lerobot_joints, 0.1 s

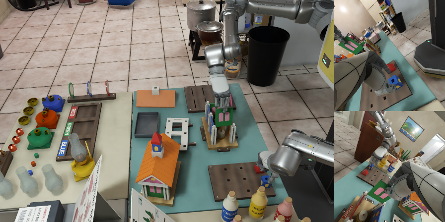R joints 89 42 -86 104 109 -32 -19, 587 78 215, -4 15 -99, 2 99 15, 0, tips 18 45 133, 18 57 135, 7 48 67, -11 47 60. L joints 26 79 -41 122 104 -56 -55, 459 322 78, 0 0 -100, 0 100 0, 22, tips 14 -24 134, 16 -77 135, 7 -47 80, -11 -44 71. Torso joints 711. Base. Camera 843 1014 1008, -2 -77 -64, -100 6 -5
{"right_j1.pos": 89.2, "right_j2.pos": 41.5, "right_j3.pos": -86.4, "right_j4.pos": 104.1, "right_j5.pos": 109.1, "right_j6.pos": -32.1, "right_j7.pos": -18.9, "right_grip.pos": 0, "right_thumb_x.pos": 17.7, "right_thumb_y.pos": 44.9, "right_thumb_z.pos": 132.9, "right_index_x.pos": 18.1, "right_index_y.pos": 57.5, "right_index_z.pos": 135.2, "right_middle_x.pos": 7.1, "right_middle_y.pos": 48.4, "right_middle_z.pos": 67.5, "right_ring_x.pos": -10.7, "right_ring_y.pos": 47.1, "right_ring_z.pos": 60.0, "left_j1.pos": 25.9, "left_j2.pos": 79.0, "left_j3.pos": -41.3, "left_j4.pos": 122.0, "left_j5.pos": 103.8, "left_j6.pos": -55.7, "left_j7.pos": -54.8, "left_grip.pos": 22, "left_thumb_x.pos": 14.1, "left_thumb_y.pos": -23.6, "left_thumb_z.pos": 134.5, "left_index_x.pos": 16.5, "left_index_y.pos": -77.4, "left_index_z.pos": 135.4, "left_middle_x.pos": 6.7, "left_middle_y.pos": -46.9, "left_middle_z.pos": 80.1, "left_ring_x.pos": -10.7, "left_ring_y.pos": -43.6, "left_ring_z.pos": 70.9, "t1.pos": 711.3, "forward.pos": 0.0, "left.pos": 0.0, "turn_left.pos": 0.0}

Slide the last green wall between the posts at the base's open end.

{"right_j1.pos": 87.7, "right_j2.pos": 40.6, "right_j3.pos": -84.6, "right_j4.pos": 101.8, "right_j5.pos": 112.0, "right_j6.pos": -34.7, "right_j7.pos": -21.1, "right_grip.pos": 0, "right_thumb_x.pos": 21.7, "right_thumb_y.pos": 81.9, "right_thumb_z.pos": 111.9, "right_index_x.pos": 27.1, "right_index_y.pos": 14.4, "right_index_z.pos": 106.2, "right_middle_x.pos": 7.1, "right_middle_y.pos": 48.3, "right_middle_z.pos": 67.8, "right_ring_x.pos": -10.7, "right_ring_y.pos": 46.5, "right_ring_z.pos": 60.3, "left_j1.pos": 25.9, "left_j2.pos": 79.0, "left_j3.pos": -41.3, "left_j4.pos": 122.0, "left_j5.pos": 103.8, "left_j6.pos": -55.7, "left_j7.pos": -54.8, "left_grip.pos": 22, "left_thumb_x.pos": 14.7, "left_thumb_y.pos": -24.2, "left_thumb_z.pos": 134.5, "left_index_x.pos": 16.6, "left_index_y.pos": -77.0, "left_index_z.pos": 135.5, "left_middle_x.pos": 7.1, "left_middle_y.pos": -47.2, "left_middle_z.pos": 80.3, "left_ring_x.pos": -10.7, "left_ring_y.pos": -43.6, "left_ring_z.pos": 71.0, "t1.pos": 711.3, "forward.pos": 0.0, "left.pos": 0.1, "turn_left.pos": 0.0}
